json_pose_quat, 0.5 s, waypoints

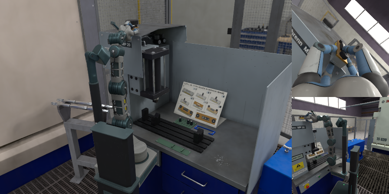R 434 209 791, 98 19 5, 19 -98 0, 33, tips 0 -26 157, 22 0 159, 0 26 157, -27 0 164. Base. Camera -967 -645 1034, 80 43 -42, 46 -89 -4
{"arm": {"position": [0.434, 0.209, 0.791], "rotation": [0.070, -0.688, -0.065, -0.720], "gripper": 0.033, "thumb": [0.000, -0.026, 0.157], "index": [0.022, 0.000, 0.159], "middle": [0.000, 0.026, 0.157], "ring": [-0.027, 0.000, 0.164]}, "base": [0.000, 0.000, 0.000]}

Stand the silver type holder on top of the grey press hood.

{"arm": {"position": [0.436, 0.212, 0.777], "rotation": [0.070, -0.685, -0.065, -0.722], "gripper": 0.018, "thumb": [0.000, 0.000, 0.144], "index": [0.007, 0.000, 0.152], "middle": [0.000, -0.013, 0.131], "ring": [-0.010, 0.000, 0.158]}}
